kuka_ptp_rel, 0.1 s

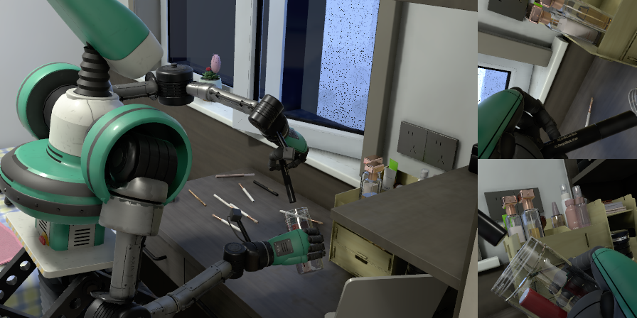R joints -15 12 -13 118 101 27 -45, 501 -187 94, 86 32 -39, 49 -71 51, 28, tips 16 20 123, 21 67 124, 5 59 124, -12 64 121, -27 78 109. L joints 102 -2 -89 86 50 -106 62, 497 -84 244, 8 48 -88, -99 16 0, 6, tips 17 -28 107, 19 -55 109, 7 -44 65, -10 -43 57, -22 -41 52. Torso joints 230. Base. Camera -364 -1079 781, 55 75 -37, 82 -58 3

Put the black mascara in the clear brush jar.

R: GRIP(12.8)
L: PTP_REL {A1 -0.71, A2 -1.03, A3 -0.54, A4 -1.17, A5 -0.61, A6 0.64, A7 0.17}
L: GRIP(0.0)
